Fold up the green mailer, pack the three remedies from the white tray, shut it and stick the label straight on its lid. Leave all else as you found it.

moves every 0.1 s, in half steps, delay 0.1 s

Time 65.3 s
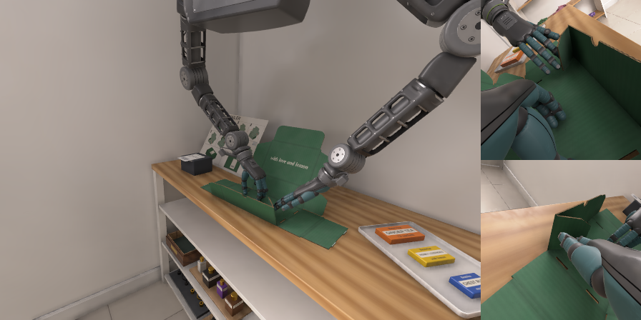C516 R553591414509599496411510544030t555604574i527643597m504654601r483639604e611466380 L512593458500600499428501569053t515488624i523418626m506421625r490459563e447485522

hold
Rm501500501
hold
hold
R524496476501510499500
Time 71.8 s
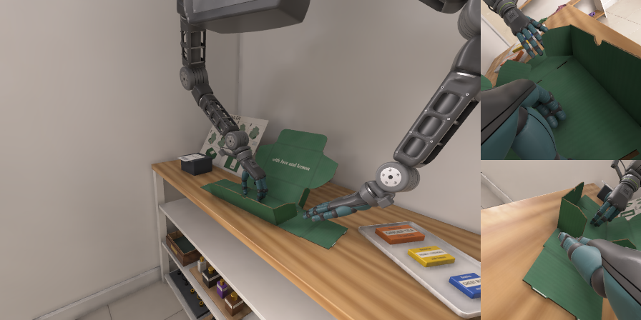C516 R571592393501600500424501566029t555604574i526643597m505653602r482645597e613458372 L512593458500600499428501569053t515488624i523418625m506422625r490459562e447485523

R501500501
hold
hold
Rt511492504i498496505m499492508r500499502
Rt523467520i494485515m499454524r501476518
Rt514438538i491476520m500409508r504425519
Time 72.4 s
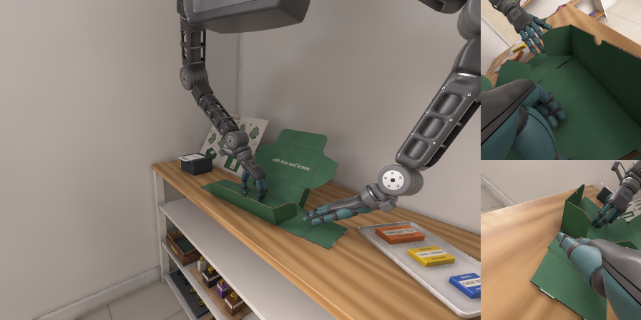C516 R570592392500600500425500566030t561599577i525641600m504647608r483643599e613458372 L512593458500600499428501569053t515488624i523418625m506422625r490459562e447485522

Rt480416544i492469520m502406468r507403482
Rt441416529i495477512m502443450r506428453
Rt450449513i498487506r504473454
Rt467472499r501496479
Rm500500497r500500492
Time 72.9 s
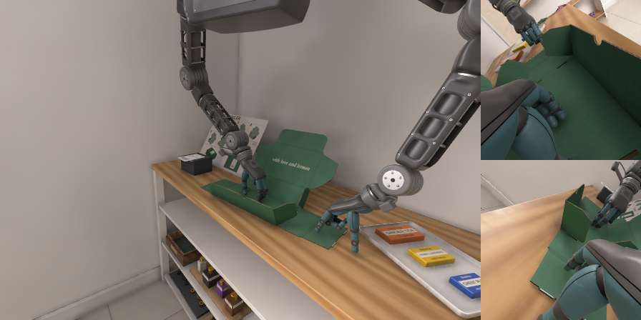C516 R571592392500600500425500566064t524496626i515607623m506544576r490540571e613458372 L512593458500600499428501569053t515488624i523418625m506422625r490459562e447485522

Rt494504500i500494502r500500497
R497500500500502503500t498514500i500488502
R494500500502502504500t499515497i500489501
R493500502t499511492i499489496
R494498500503502503500t500511485i499490490
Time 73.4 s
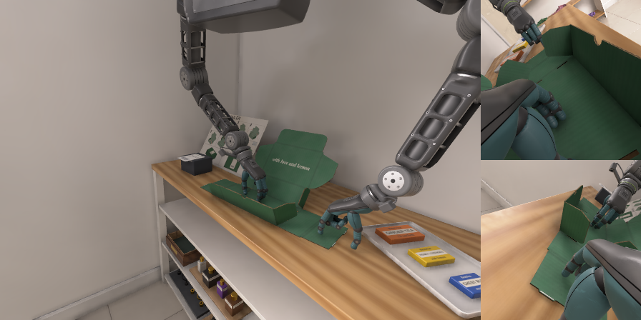C516 R570592392498600501425498566049t516505622i515593625m506544575r490540566e613458372 L512593458500600499428501569053t515488624i523418625m506422625r490459562e447485522

R494498500504502504500t501509486i501487483
R494500500504502504500t501511490i501489486
R494500500504500504500t500505496i501491493
R494500500503502503500t500504498i500497498
R494498500503502503500t500500499
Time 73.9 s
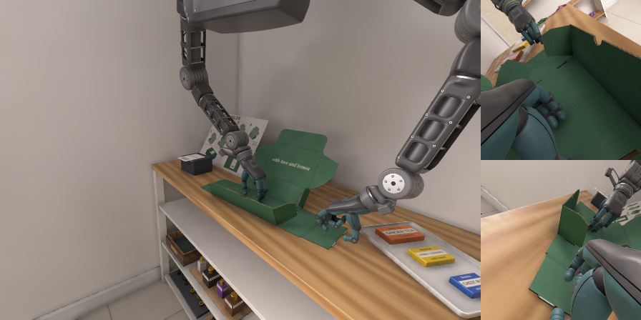C516 R568592392496600504426494567025t516519607i516575608m506544575r490540566e612459372 L512593458500600499428501569053t515488624i523418625m506421625r490459562e447485522

R493500502502502504500t500504499i500497498m500500498r500500499
R494500500503500506500t500500501i500498500m500500499r500500499
R494500503504502504500t500503500i500495499m500500498r500500498
R494498500504502504500t501500500i500500501m500500501r500500501
R494498500t500501500i500498500m501500500r500500501
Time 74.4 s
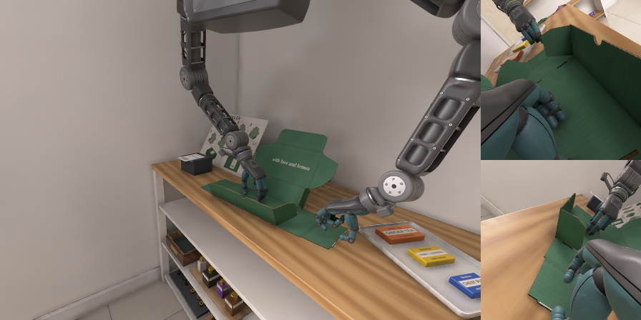C516 R567591393492599507427489568021t516522606i517571607m506544573r490540565e611460372 L512593458500600499428501569053t515488624i523418625m506421625r490459562e447485522

R497500500501500501500t500499500i499502501m500500501
Ri500502500
hold
hold
hold
R500512497
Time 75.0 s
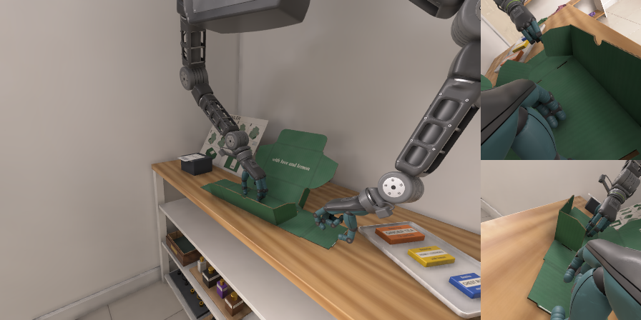C516 R566591393491599508428488568022t516521606i517573607m506544574r490540566e611460372 L512593458500600499428501569053t515488624i523418625m506421625r490459562e447485522

R499524499
R497528500
R497524500
R501520499
R499514499
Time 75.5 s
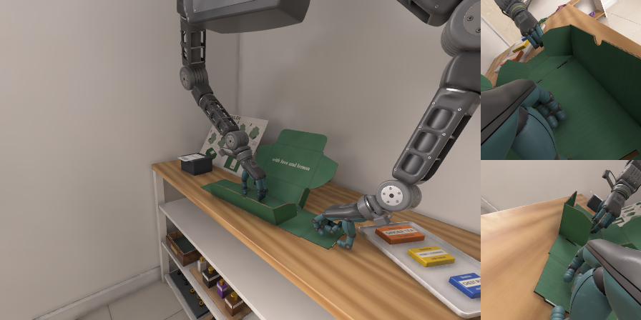C516 R566597393491599508428488568022t516521606i517573607m506544574r490540566e608465374 L512593458500600499428501569053t515488624i523418625m506422625r490459562e447485522

R500508500
hold
Rt501500501
hold
Rt501499502
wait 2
R492502506t501499502 L495518506
R486502512 L495520506
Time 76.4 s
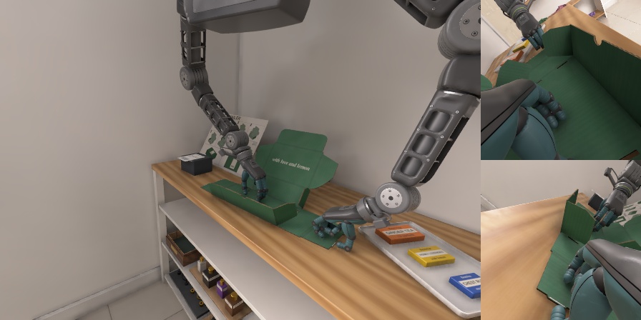C516 R566598393492599508428489568022t516522606i517573607m506544574r490540566e607466374 L512593458500600499428501569053t515488624i523418625m506422625r490459562e447485522

R482502517t501499502
R484502515 Li500501500r500500501
hold
R491504510
Rt501502500
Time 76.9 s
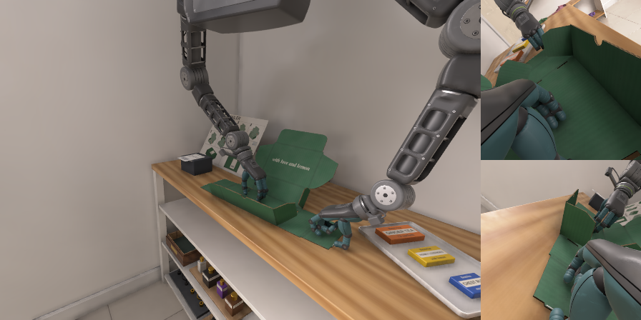C516 R564597395492599507428489568025t517519608i517573607m506544574r490540566e607466374 L513593457500600499428501569054t515489624i523419625m506423625r490459562e447485523

Rt501503500
hold
R489504509t500504499
R488504511t500505499
R486502512
R488500513t501506499
R488494513504500504500t501507499
R488484513506500505500
R485472514505500507500t500508497
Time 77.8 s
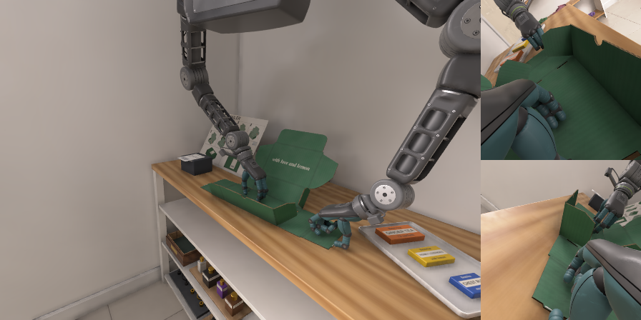C516 R564597395492599508427489568026t517517608i517573607m506544574r490540566e607466374 L513593457500600499428500569054t515489624i523419625m506423625r490459563e447485523

R482460517506500508500t500509497
R476452524507500507500t500510496
R466446534506502505500t500511496
R456446543t500511496
R446452554t500510497
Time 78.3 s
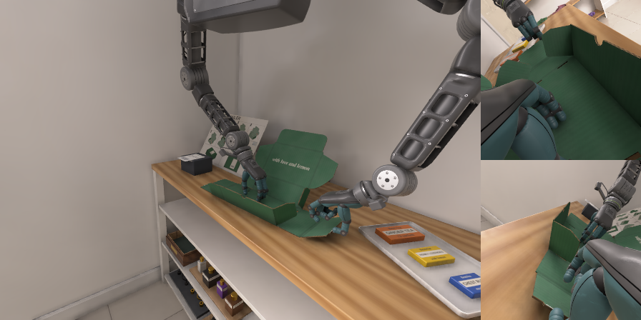C516 R561586397489599510428485568025t517519606i517573607m506544574r490540566e611459371 L513593457500600499428500569054t515490624i524420625m506423625r490459563e447485523

R439464558
R437480561
R445496558t501503501
R455504556t500499502
R467512554t499497503 Lt500494500
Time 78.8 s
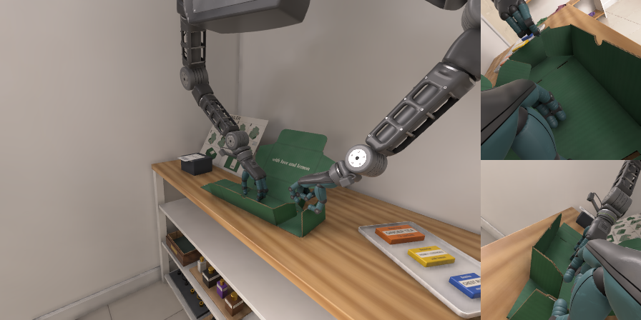C516 R548579410488599511428483568015t518528603i517573607m506544574r490540566e611457369 L512593458500600499428501569054t515489624i524419625m506422625r490459563e447485523

R477518552t499496503 Lr500500499
R484528545t499496502
R482536535t499496502
R479542524t499496502
R481542515t499496502
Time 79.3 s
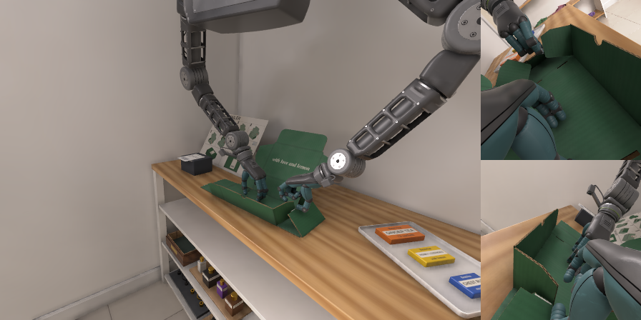C516 R543585421488599512429483568020t517524606i517573607m506544574r490540566e607465373 L512593458500600499428501569054t515489624i524418625m506421625r490459562e447485522

R490532508t499496501
R496516502
R500506500
Rt500498500
hold
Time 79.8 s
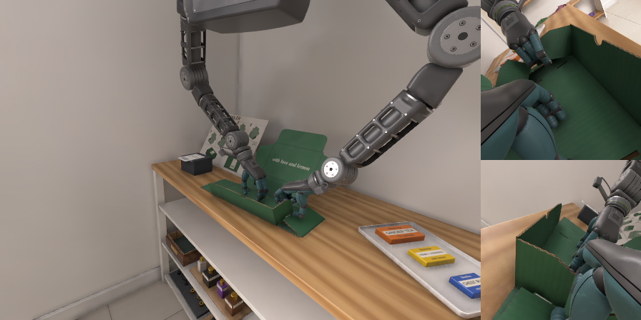C516 R541591423488599512428483568023t516520607i517573607m506544574r490540566e604471377 L512593458500600499428501569054t515489624i524418625m506421625r490459562e447485522

R501496499t501504500i500495501
R507482493t501505500
R513464485i500495500
R522458479t501503500i501494500
R527462476
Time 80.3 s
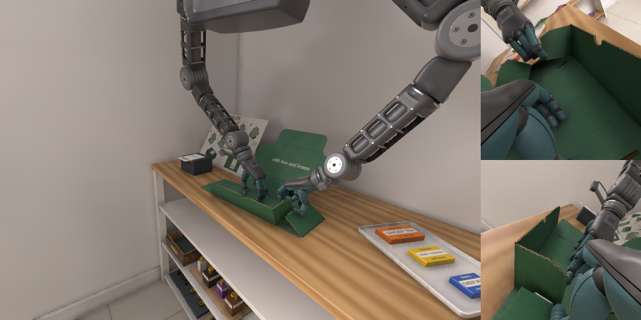C516 R542586421488599512428483568017t516524607i517568608m506544574r490540566e605468375 L512593458500600499428501569054t515488624i524418625m506421625r490459562e447485522

R533478473499500499500t501502500i501495500
R535492470496500496500t500503500i500494500
R538506470494500495500t500503500i500494500
R538514470493500493500t500497500i501494500
R538518472492500490500i501494499
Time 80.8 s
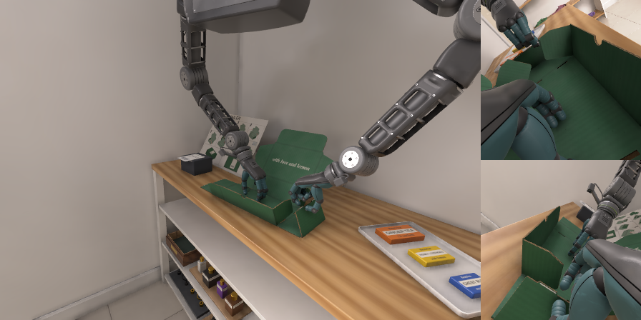C516 R551583414490599509428487568008t517528607i518559609m506544574r490540566e610460371 L512593458500600499428501569054t515488624i524418625m506421625r490459562e447485522

R531518477491500489500i501494500
R518514489489500488500i501495500
R503512500487500488500t500503499i500499499
R489508509488498486500t500507498i500497497m500500498r500500498
R485506514486498485500t501510497i501494496m500500497r500500497
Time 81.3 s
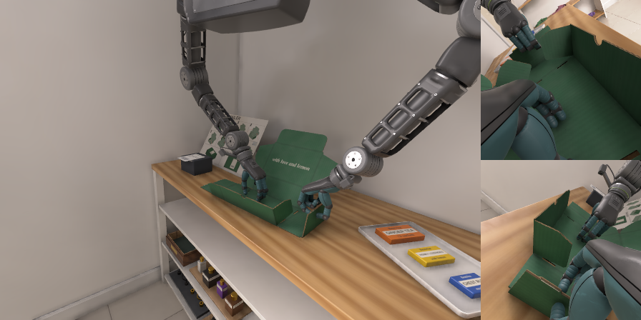C516 R556586410500600500427500569008t517526606i519553608m506544574r490540566e609460369 L512593458500600499428501569054t515489624i524418625m506421625r490459562e447485522

R480498517483500482500t500509497i501493496m500500497r500500497
R474492523479500478500t501508496m500500497r500500497e418520448
R467488527476502476500t500507495m500500497r500500497e407526451
R469480526473502473500m500500497r500500497
R465472530476502473500
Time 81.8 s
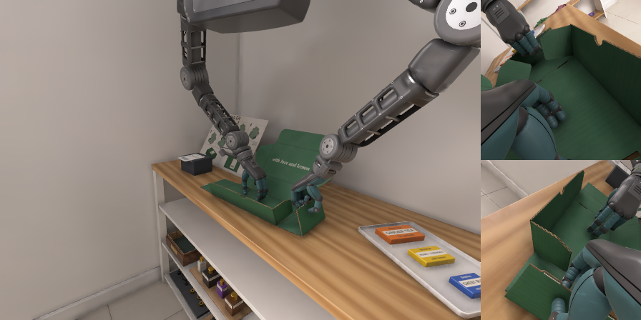C516 R552585414518597482429526566000t518531608i520547604m506545571r490541562e595463359 L512593457500600499428501569054t515489624i524419625m506422625r490459562e447485522

R464462534479502476500m500500497r500500497
R461456537486502482500
R460452539492500490500m500500497r500501497 Lm500499500
R458456538500500500500m500500497
R457460539506500505500r500501498
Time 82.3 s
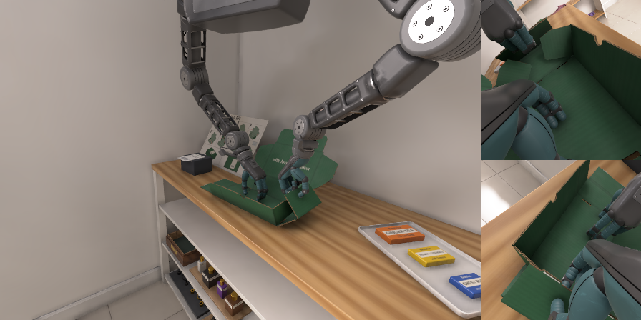C516 R546575420534589468435546560003t519530609i520548605m506548569r490542557e581469357 L512593458500600499428500569054t515489624i524419625m506422625r490459562e447485523

R455468541509502508500r500501499
R457476542509502508500t499504495i501495496m500499498
R469486529506500508500t499503497
Lt500494500i500502500
R497500503501500501500i501493496m500499498 Lm500501500r500500499
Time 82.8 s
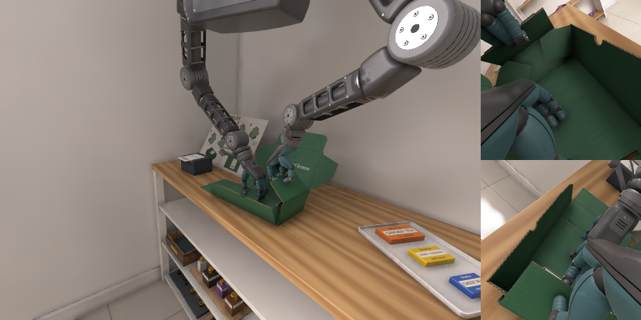C516 R536569429529592473433539563001t518533606i519551606m506547566r490543556e577472359 L512593458500600499428500569054t515489624i524418625m506421625r490459562e447485523

hold
hold
Rt499502498i499494495m500499498
R500488500504500504500t499501500i498496497m500499499
R497464503514500515500t500501500i501499500m500500501
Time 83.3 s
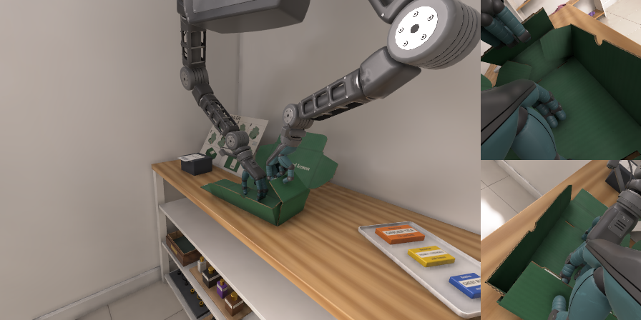C516 R536569429528592473433539563000t519533606i520551606m506546563r490543556e577472359 L512593458500600500428500569054t515489624i524418625m506421624r490459561e447485522

R507448498523500526500t500498500i503502500m500501501
R526452480527500530500t500496500i502504500m500501501
R545464462528500528500t499491500i502514501m500500502r500499502
R554474455528500528500t499491500i500517501m500498506r500499505
R552482460524500527500t499495500i496514501m500498507r500497506
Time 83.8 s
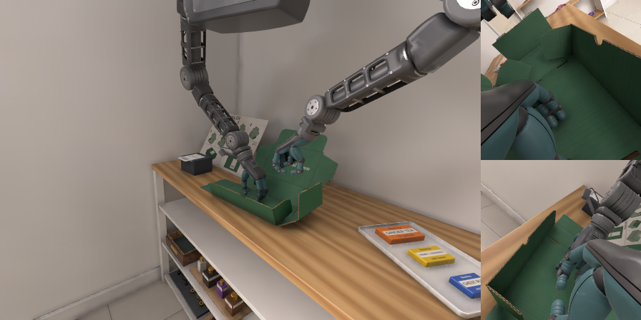C516 R541559425508599493428511568012t518526607i524560607m506546565r490542557e593458354 L512593458500600500428500569054t515489624i524418625m506422624r490459561e447485522

R542494468518500519500m500498506r500498506
R527500479512500514500i496502500m500499504r500499505
R519504482509500511500t499501499i497501500m500500503
R522506485510500509500
R522506482510500509500
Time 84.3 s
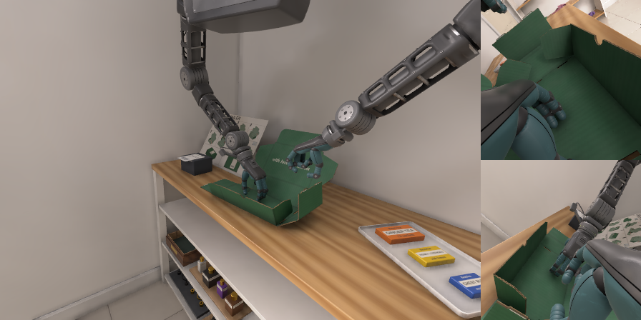C516 R549558419494600506428491568018t517524606i518570608m506544574r490540565e611445359 L512593458500600500428500569054t515489624i524418625m506422624r490459561e447485522

R529508477510500509500
R535510473511500512500
R536512466514500515500
R539512463515500519500
R547516456520500523500
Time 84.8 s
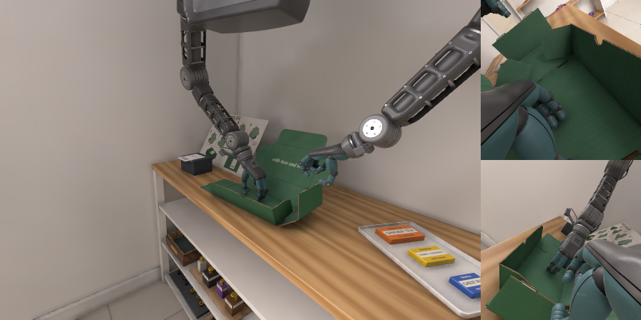C516 R556560413484597517429477567018t517524606i517570608m506544574r490540566e620441368 L512593458500600500428500569054t515489624i524418625m506422624r490459561e447485522

R554518455523498526500
R539514465517498518500
hold
R500500500
hold
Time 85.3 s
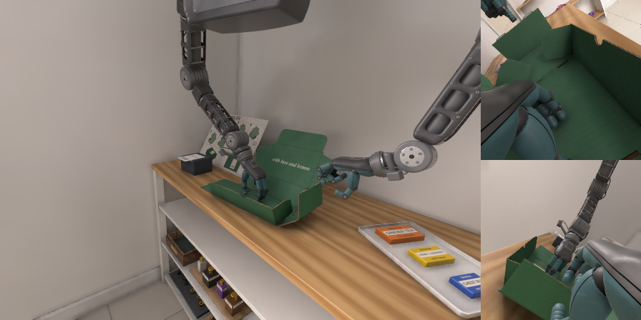C516 R564563406470591528433459562018t517524606i517570608m506544574r490540566e620444370 L512593458500600500428500569054t515489624i524418625m506422624r490459561e447485522

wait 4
R500500500
hold
hold
Rt501499501i499501502m500500501
Rt501494509i499508511m500501512
R500500500t502482517i501521517m499510532
Rt499471516i503529513m499538546
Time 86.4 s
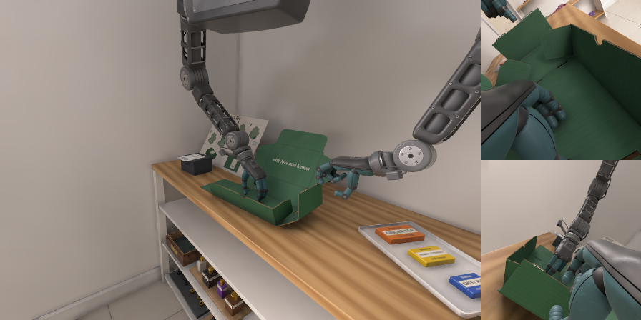C516 R564563406471591528433460562025t518520612i516577616m506544583r490540566e620444370 L512593458500600500428500569054t515489624i524418625m506422624r490459561e447485522

Rt500472507i505524504m501559536
Rt497482500i504509500m501550516
Ri505504499
Ri503502499m500508499
hold
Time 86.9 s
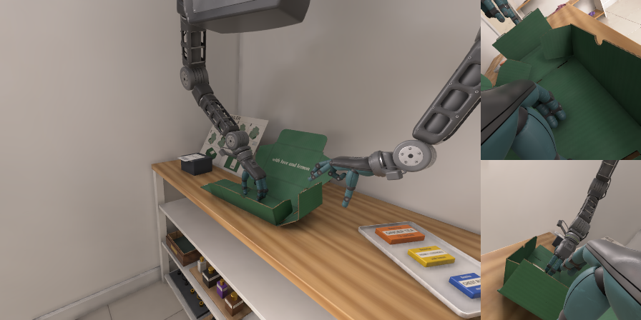C516 R564563407471591528433460562096t515488623i523605625m506605626r490540566e620444370 L512593458500600500428500569054t515489624i524418625m506422624r490459561e447485522

hold
hold
hold
R500500500
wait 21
R508506500496508507500t500510502i500492502m500494500 L493498505i500501501m500499501r500500501
R518512500492514515500t500517501i500483501m500488500 L492470503t500501502i500495502m500493502r500500502
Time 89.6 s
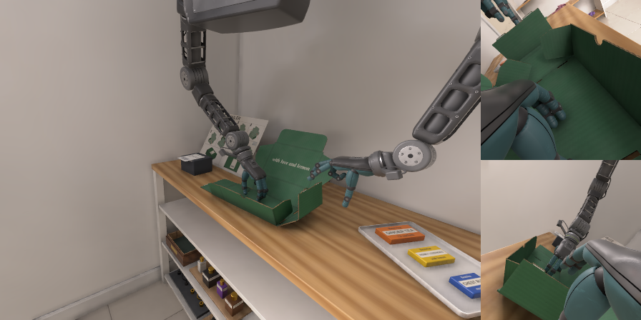C516 R564563407470591528433459563096t515488623i524605624m506606625r490540566e620444370 L512593458500600500428500569053t515488624i524418625m506422624r490459561e447485522

R521516500490518518500t500515501i500485501m500488500 L494430495500498500500t500517501i500485501m500481501r500501503
R521516503488518519500t500510500i500489500m500488500 L496404486500494500500t500523500i500478499m500475500r500501504
R520518502487518518500t500506500m500488500 L492408479500484503500t500521498m500481499e438484498
R520518505488518516500t500506500i500496500m500494500 L485430478500472506500i500492498m500490499e431494472
R516518503490518518500t500505500i500496500m500495500 L483456482500462506500e430500453
